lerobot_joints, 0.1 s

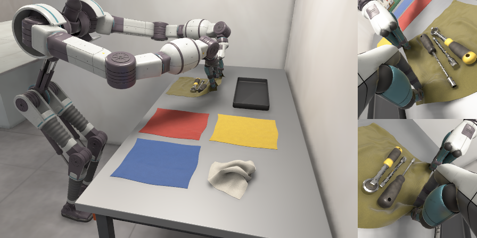R joints 106 20 -76 77 90 -59 -41, 835 113 916, 18 0 -98, 3 100 1, 0, tips 22 48 152, 25 67 153, 9 56 79. L joints 99 48 -63 73 106 -76 -77, 849 303 922, 19 -1 -98, 3 100 0, 0, tips 22 -50 152, 25 -69 154, 9 -56 79. Torso joints 405. Base. Camera 1013 -1356 1435, -22 87 -44, 97 24 0
{"right_j1.pos": 106.1, "right_j2.pos": 20.1, "right_j3.pos": -76.5, "right_j4.pos": 77.1, "right_j5.pos": 89.9, "right_j6.pos": -59.4, "right_j7.pos": -40.6, "right_grip.pos": 0, "right_thumb_x.pos": 22.2, "right_thumb_y.pos": 48.1, "right_thumb_z.pos": 151.8, "right_index_x.pos": 24.9, "right_index_y.pos": 67.1, "right_index_z.pos": 153.3, "right_middle_x.pos": 9.0, "right_middle_y.pos": 55.5, "right_middle_z.pos": 78.8, "left_j1.pos": 99.3, "left_j2.pos": 47.8, "left_j3.pos": -62.7, "left_j4.pos": 73.1, "left_j5.pos": 105.8, "left_j6.pos": -75.8, "left_j7.pos": -76.8, "left_grip.pos": 0, "left_thumb_x.pos": 22.1, "left_thumb_y.pos": -49.6, "left_thumb_z.pos": 151.6, "left_index_x.pos": 24.7, "left_index_y.pos": -68.5, "left_index_z.pos": 153.5, "left_middle_x.pos": 9.0, "left_middle_y.pos": -56.0, "left_middle_z.pos": 78.5, "t1.pos": 404.7, "forward.pos": 0.0, "left.pos": 0.0, "turn_left.pos": 0.0}

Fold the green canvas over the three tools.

{"right_j1.pos": 106.2, "right_j2.pos": 21.8, "right_j3.pos": -76.8, "right_j4.pos": 81.6, "right_j5.pos": 87.1, "right_j6.pos": -57.9, "right_j7.pos": -37.8, "right_grip.pos": 0, "right_thumb_x.pos": 24.3, "right_thumb_y.pos": 66.9, "right_thumb_z.pos": 144.8, "right_index_x.pos": 28.0, "right_index_y.pos": 49.5, "right_index_z.pos": 146.0, "right_middle_x.pos": 9.0, "right_middle_y.pos": 54.8, "right_middle_z.pos": 79.4, "left_j1.pos": 98.1, "left_j2.pos": 50.4, "left_j3.pos": -61.7, "left_j4.pos": 77.8, "left_j5.pos": 105.4, "left_j6.pos": -73.5, "left_j7.pos": -76.0, "left_grip.pos": 0, "left_thumb_x.pos": 24.4, "left_thumb_y.pos": -67.6, "left_thumb_z.pos": 144.4, "left_index_x.pos": 27.6, "left_index_y.pos": -50.7, "left_index_z.pos": 146.3, "left_middle_x.pos": 9.0, "left_middle_y.pos": -56.0, "left_middle_z.pos": 78.5, "t1.pos": 404.5, "forward.pos": -0.1, "left.pos": 0.2, "turn_left.pos": 0.0}
